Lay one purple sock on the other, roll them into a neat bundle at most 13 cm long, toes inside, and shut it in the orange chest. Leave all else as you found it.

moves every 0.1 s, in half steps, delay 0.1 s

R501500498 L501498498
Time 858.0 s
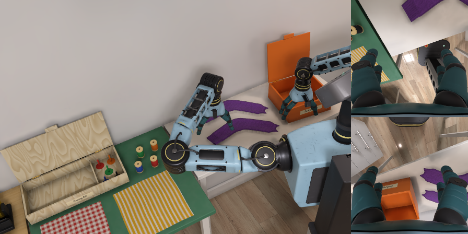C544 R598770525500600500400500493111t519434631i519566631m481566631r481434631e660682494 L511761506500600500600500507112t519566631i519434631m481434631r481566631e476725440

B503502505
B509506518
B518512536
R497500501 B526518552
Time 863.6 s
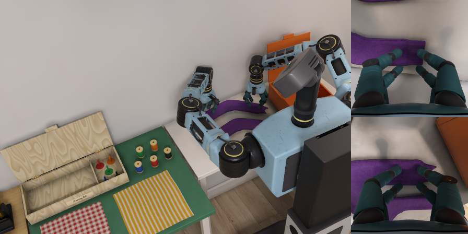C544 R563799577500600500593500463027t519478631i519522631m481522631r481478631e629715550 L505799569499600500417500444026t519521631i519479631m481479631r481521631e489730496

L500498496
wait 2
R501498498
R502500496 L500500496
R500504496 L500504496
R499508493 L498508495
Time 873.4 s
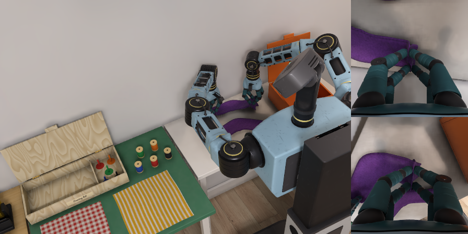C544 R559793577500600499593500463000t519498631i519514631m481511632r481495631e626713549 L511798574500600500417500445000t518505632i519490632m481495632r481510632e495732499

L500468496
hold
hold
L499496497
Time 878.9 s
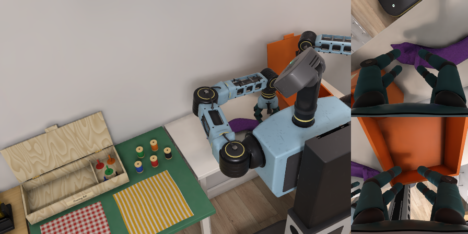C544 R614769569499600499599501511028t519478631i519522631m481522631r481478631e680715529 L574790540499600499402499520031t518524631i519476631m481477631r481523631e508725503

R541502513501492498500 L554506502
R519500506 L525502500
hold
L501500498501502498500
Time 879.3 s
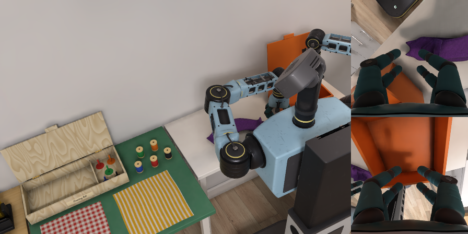C544 R619770571499600499599501515028t519478631i519522631m481522631r481478631e682718527 L581791540499600500404500530031t518524631i519476631m481477631r481523631e514726504

hold
hold
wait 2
R497498496
R496496495 L496500498
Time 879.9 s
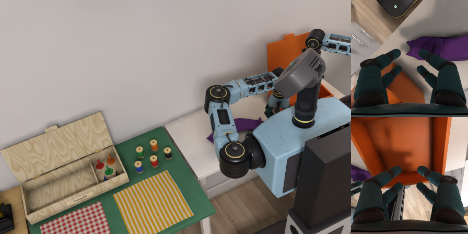C544 R619770571500600499599501515028t519478631i519522631m481522631r481478631e682718527 L581791540500600500405500530031t518524631i519476631m481477631r481523631e514726504

hold
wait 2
L498498499
hold
hold
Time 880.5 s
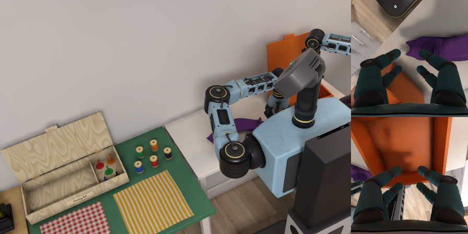C544 R619770571500600499599501515028t519478631i519522631m481522631r481478631e682718527 L581791540500600500405500530031t518524631i519476631m481477631r481523631e514726504

L486510501503500504500t500498499i500503499m500503499r500497499
L472522505502500508500t500493498i500510497m500510497r500490497
L458536509505500512500t500497499i500504499m500504499r500496499
L455542512504500514500t500494499i500509498m500509498r500491498
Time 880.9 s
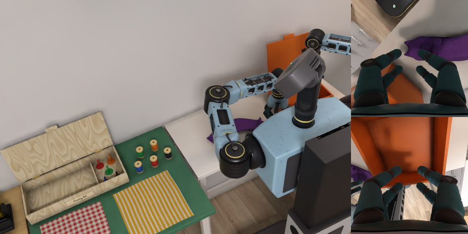C544 R619770571500600499599501515028t519478631i519522631m481522631r481478631e682718527 L579792541498600500405498530025t518521630i519479630m481480630r481520630e514727504

L461544508505500512500t500503501i500496502m500495502r500505502
L475542504
L487538499
L494534499
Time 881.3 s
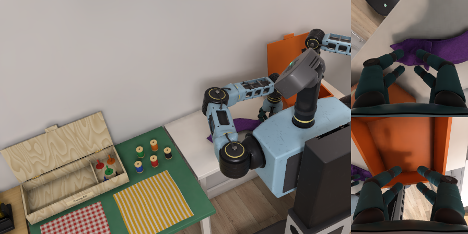C544 R619770571500600499599501515028t519478631i519522631m481522631r481478631e682718527 L573800543492600503405491530025t518521630i519480631m481480631r481520631e512729504

L498528499
L499522497
L499514497
L499506497
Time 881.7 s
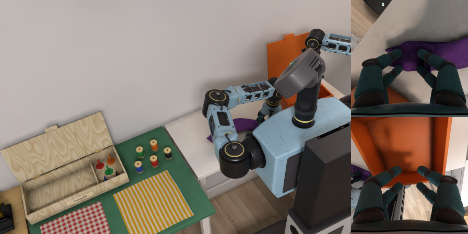C544 R619770571500600499599501515028t519478631i519522631m481522631r481478631e682718527 L573804543492600503405491530027t518522631i519479631m481479631r481522631e513731504

hold
Li500498500
hold
Li500498501
L496504498t500496501i500503501m500504501r500495500
L494504499
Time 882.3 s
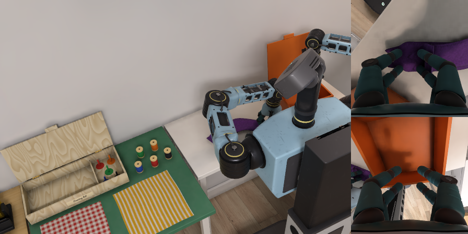C544 R619770571500600499599501515028t519478631i519522631m481522631r481478631e682718527 L573805543492600503405491530026t518522631i519479631m481479631r481522631e513732504

L490504501t500495500i500504500m500504500r500495500
L487504502500500500500t500494500i500504500m500505500r500495500
L486504501t500494500i500504500m500505500r500495500
L487504499498500499500t500495500i500504500r500495500
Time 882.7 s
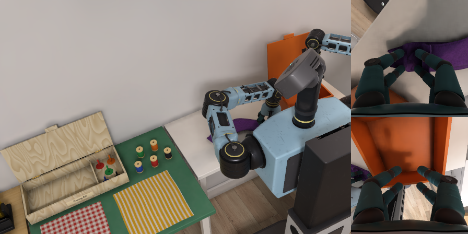C544 R619770571500600499599501515028t519478631i519522631m481522631r481478631e682718527 L572805544492600503405492530015t518515631i519484631m481485631r481516631e512732504

L488504500t500494500i500504501m500504501r500495500
L488504500499500497500t500495500m500504501r500495501
L488504500t500495500i500504500m500504500r500495500
Lt500494500i500505500m500505500r500495500
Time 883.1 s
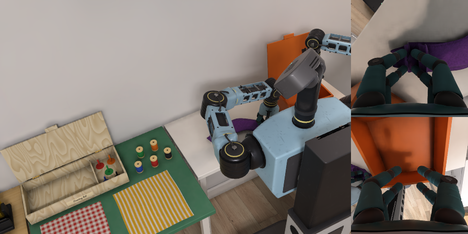C544 R619770571500600499599501515028t519478631i519522631m481522631r481478631e682718527 L570805544493600502405493530004t518509631i519488631m481490631r481510631e510732503

Lt500495500i500505500m500505500r500495500
Li500505500m500505500r500495500
L496500500499500497500t500500499i500501499m500507499r500494499
L488490500498500492500t500497499i500503499m500503499r500497499
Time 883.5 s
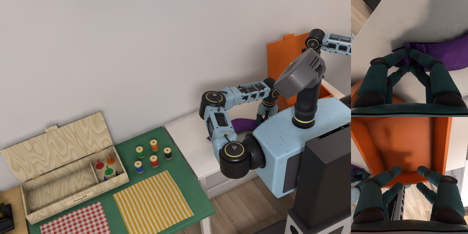C544 R619770570500600499599501515028t519478631i519522631m481522631r481478631e682718527 L569804544493600502405493530000t518506632i519489632m481491632r481507632e509732503

L479474505495498484500t500485493i500521490m500521489r500479489
L466454508491498475500t500475485i500536476m500536474r500464474e441488483
L453444511491498467500t500468475i500545461m500545459r500456459
L440446513489496462500t500468476
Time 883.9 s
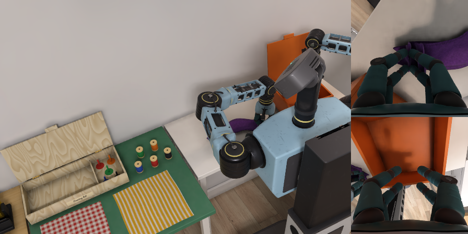C544 R619770571500600499599501515028t519478631i519522631m481522631r481478631e682717527 L566800545503600499405503530000t518505632i519490632m481493632r481506632e502731501

R499500497 L431462514488494459500m500544460r500457460
L422478517489492457500i500545462m500541462r500460462
L418490516490490460500
L415500517490488460500
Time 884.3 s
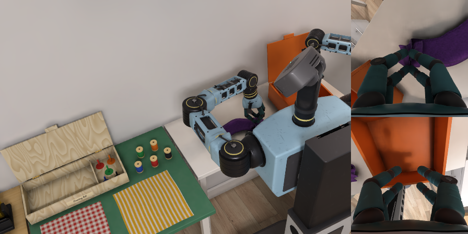C544 R619770571500600499599501515028t519478631i519522631m481522631r481478631e682717527 L556794548524597494407525526000t518505631i519490632m481495631r481504631e488734495

L418510516490488460500
L422522517491488458500
L434534512493490459500
L450538509494494465500
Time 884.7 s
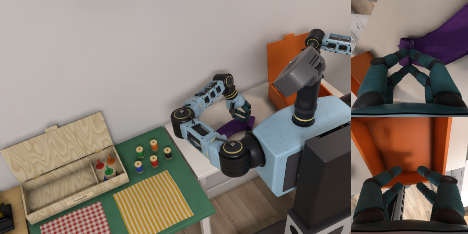C544 R619770571500600499599501515028t519478631i519522631m481522631r481478631e682717527 L544796551546588491413547518000t518505631i519490632m481495631r481504631e480741488

L469532503496496475500
L484520500
hold
hold
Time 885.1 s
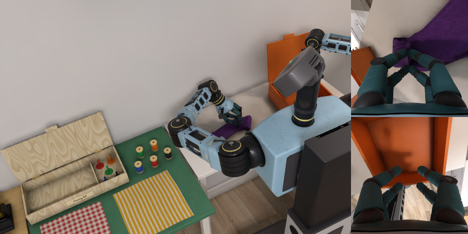C544 R619770571500600499599501515028t519478631i519522631m481522631r481478631e682717527 L539801552558581489420558515000t518505631i519490632m481495631r481504631e480746486

hold
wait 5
L494490499
L487482502501500503500t500475482i500539470m500535470r500466471
L479468505503500511500t500495494i500517489m500513490r500488490
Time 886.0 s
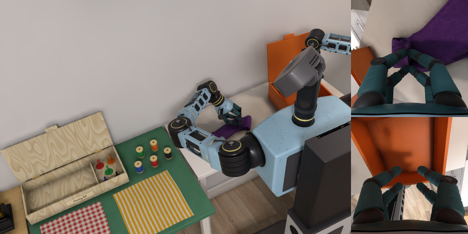C544 R619770571500600499599501515028t519478631i519522631m481522631r481478631e682717527 L539801552558581490420559515000t518505631i519490632m481495631r481504631e480746486

L474458506504500523500t500515499i500492498m500487499r500514499
L479450505508502539500t500520501i500484500m500480501r500521501
L492446502510502553500t500521502i500480502m500482502r500519502
L514452496513504564500t500510501i500488501
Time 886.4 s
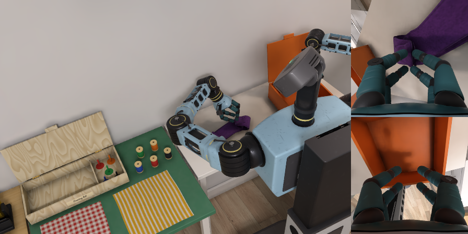C544 R619770571500600499599500515028t519478631i519522631m481522631r481478631e682717527 L535794553546588492413547516022t518521631i519482630m481483631r481517630e479738488

L533462491512504569500t500502500i500496500
Re496498503 L549472486514506569500e563430548
L562482482516504570500t500498500
L576494478515504568500
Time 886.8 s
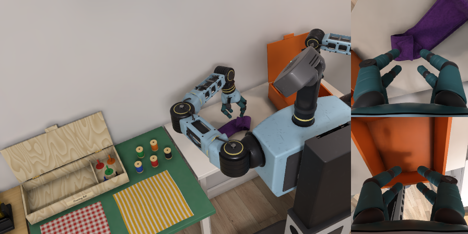C544 R619770571500600499599500515028t519478631i519522631m481522631r481478631e682717527 L538789553516599497403516520036t518526631i519474631m481476631r481525631e484730493

L584504476515504563500
L579508477512502552500
L565510481509502542500
L542506486506500526500
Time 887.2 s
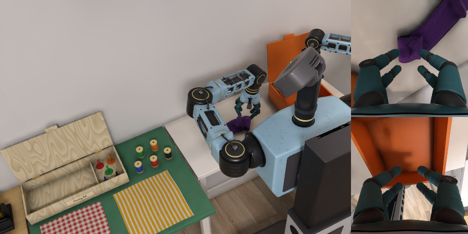C544 R619770571500600499599500515028t519478631i519522631m481522631r481478631e682717527 L551789549478597505405477522034t518525631i519475631m481475631r481525631e504723502

hold
hold
hold
hold
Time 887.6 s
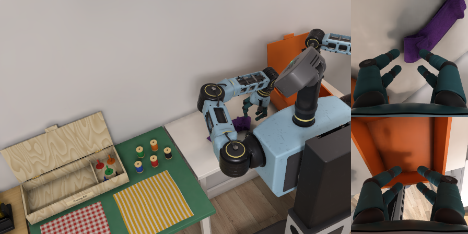C544 R619770571500600499599500515028t519478631i519522631m481522631r481478631e682716527 L555790548469595507408468521034t518525631i519475631m481475631r481525631e509723503

hold
hold
L493514501t500501500i500499500m500499500r500501500
L487532502
L481548506500498500500
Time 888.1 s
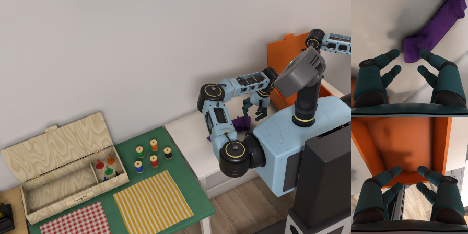C544 R619770571500600499599501515028t519478631i519522631m481522631r481478631e682717527 L554791549469595507407469522035t518525631i519474631m481475631r481525631e508724503

L478556506m500499500
L478552506e497524501
L482546504501498498500e497516501
L486536501e498510499
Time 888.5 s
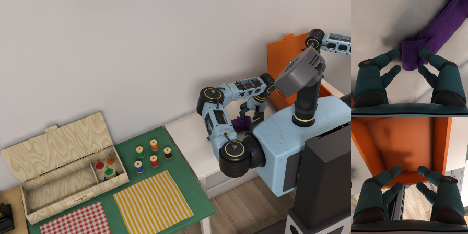C544 R619770571500600499599501515028t519478631i519522631m481522631r481478631e682716527 L551800550469595507407469521036t518526631i519474631m481474631r481526631e508727503

L491526500e498510499
hold
L496506498
L499502497
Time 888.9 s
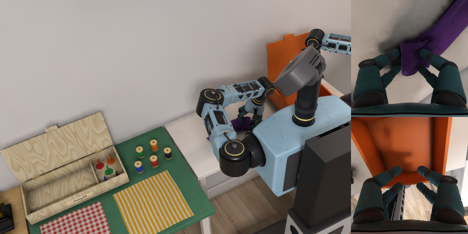C544 R619770571500600499599501515028t519478631i519522631m481522631r481478631e682716527 L550803550470595507407469520036t518526631i519474631m481474631r481526631e507728503

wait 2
L499502497499500497500t500495500i500504500m500505500r500495500
L499502497498500495500
L496502498498500492500t500495500i500504500m500505500
L496500498499500490500t500494500i500504500m500505500r500495500
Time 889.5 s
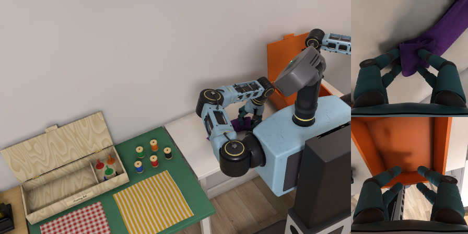C544 R619770571500600499599501515028t519478631i519522631m481522631r481478631e682716527 L550804550472596506406471520029t518522631i519477631m481478631r481522631e507729503

L499500497499500490500t500494500i500504500m500505500r500495500
L499500497498500487500t500494500i500504501m500505500r500495500
L499502497498500487500t500494499i500504500m500505500r500495500
L499502497497500489500t500494499i500505500m500505500r500495500
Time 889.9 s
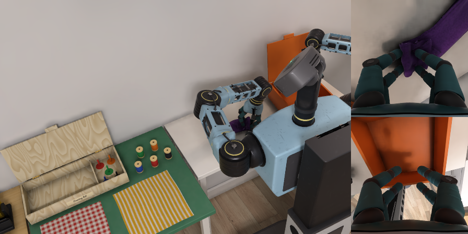C544 R619770571500600499599501515028t519478631i519522631m481522631r481478631e682716527 L550804550477597505405477520019t518516632i519481631m481483631r481518631e504730502

Lt500494500i500505500m500505500r500495500
L499500497498500495500i500505500m500506500r500495500
L496490495500494491500t500499500i500505500m500506500r500494500
L489480494501488482500i500506500m500506500r500494500
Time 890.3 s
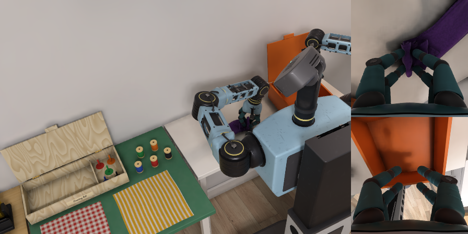C544 R619770571500600499599501515028t519478631i519522631m481522631r481478631e682716527 L550804550481598504404481521012t518513632i519485632m481488632r481514632e502730501

L481464489499478470500i500506499m500507499r500493499
L473450487497470460500i500506499m500507499r500492499
L466446483498466453500i500506500m500508499r500492499
L466450483501464453500i500505500m500503499r500496499
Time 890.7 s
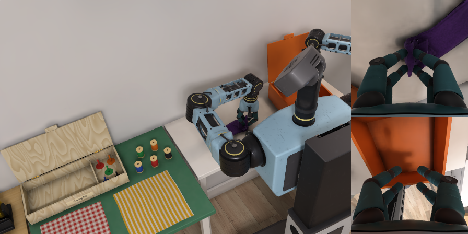C544 R619770571500600499599501515028t519478631i519522631m481522631r481478631e682716527 L548798549497600502400496509006t518513632i519490631m481490633r481511633e491729497

L464462482504462452500i500506500r500497498
L465472485506462451500i500507499
L462484486508460452500i500508499m500504498
L462492486511460451500t500491497i500512494m500515494r500485494e421526420
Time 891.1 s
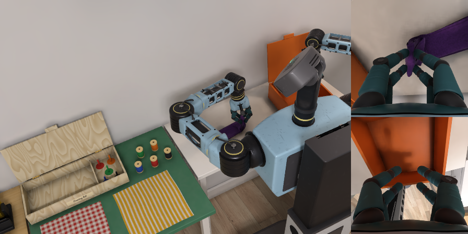C544 R619770571499600499599501515028t519478631i519522631m481522631r481478631e682716527 L543792547522597506403523489004t518514632i519493633m481490633r481512633e476733486

L462500486513460452500t501479489i500528480m500532480r500468481
L462504486514460453500t501469481i500540464m500544464r500456465
L462506486514462453500t501468479i500543460m500547459r500454461
L460510485516462454500
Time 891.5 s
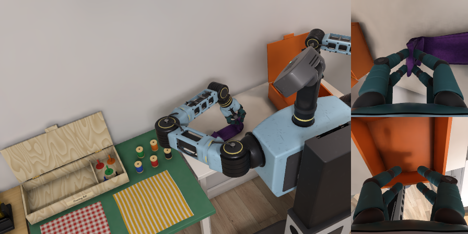C544 R619770571499600499599501515028t519478631i519522631m481522631r481478631e682716527 L538792545541589518415545473001t518511631i519494632m481491633r481510632e467736476

L460524485516462454500r500455461
L460536485518464455500
L466544488518470464500
L472544489514478474500m500547458
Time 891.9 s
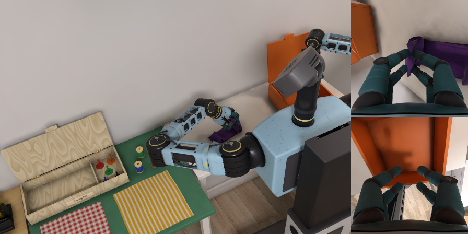C544 R619770571499600499599501515028t519478631i519522631m481522631r481478631e682716527 L533795544557574535436567463001t518511630i519494632m481491633r481509632e460742461

L482532492510486485500
hold
hold
hold
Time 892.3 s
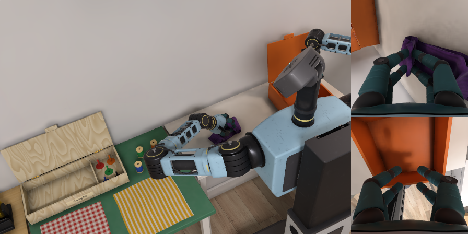C544 R619770571500600499599500515028t519478631i519522631m481522631r481478631e682716527 L529800543561565546448576462001t518511630i519494632m481490633r481509631e458747453

hold
hold
hold
L503500499
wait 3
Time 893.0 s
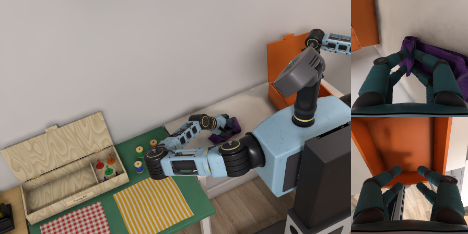C544 R619770571500600499599500515028t519478631i519522631m481522631r481478631e682716527 L529800543561565546448576462001t518511630i519494632m481490633r481509631e459747453

hold
L496494495t501474483i500539466m500543464r500460467
L493490492t501491494i500518486m500522485r500481487
L488484489t501513500i500486498m500490497r500511498
L487482486498500499500t500521502i500474500m500478499r500523500
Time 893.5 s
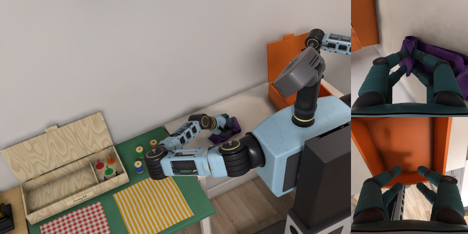C544 R619770571500600499599500515028t519478631i519522631m481522631r481478631e682716527 L528799542561565546448576462004t519513629i519492630m481489631r481510630e458746452

L482472483493500508500t500523502i500471501m500475499r500526501
L480462482485502519500t500512501i500482501m500482500r500518501
L483452486477506538500t500503500i500493500m500493500r500507500
L494446494468512553500i500499500m500499500r500501500e509438571
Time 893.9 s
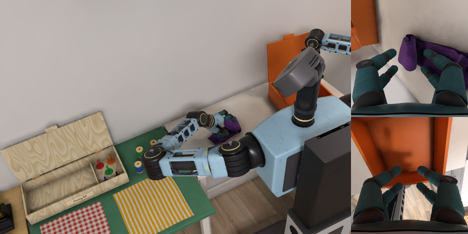C544 R619770571500600499599500515028t519478631i519522631m481522631r481478631e682716527 L525794540556572541442570458050t519533631i519467631m481467631r481533631e457742452

L512452511467518564500t500499500i500501500m500501500r500499500
L529460525469524569500
L542470535469526572500
L549476539469528572500
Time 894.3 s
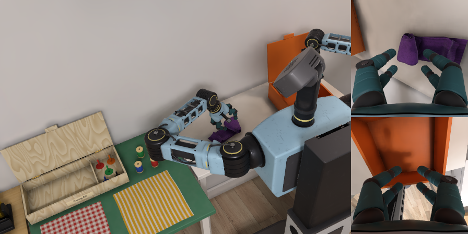C544 R619770571500600499599500515028t519478631i519522631m481522631r481478631e682716527 L527789542534591524421542456049t519532631i519468631m481467631r481533631e460735464

L549482539469528572500
L550490537469528572500
L549500536469528572500
L545508534470526570500
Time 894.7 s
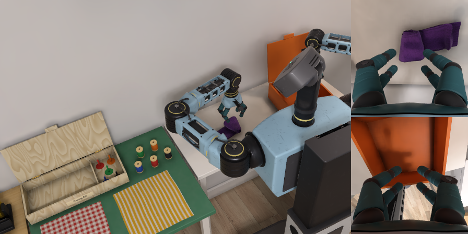C544 R619770571500600499599500515028t519478631i519522631m481522631r481478631e682716527 L534787548499600505406501466048t519532631i519468631m481467631r481532631e478727488

L537510527475520562500
L528508520481514547500
L518504510488510530500
hold
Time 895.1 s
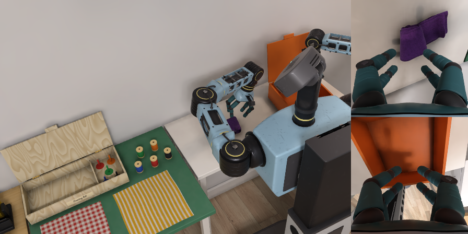C544 R619770571500600499599500515028t519478631i519522631m481522631r481478631e682716527 L539788552466594492409465479048t519532631i519468631m481467631r481532631e505725502

hold
hold
hold
hold
L497516489501504498500e494498499
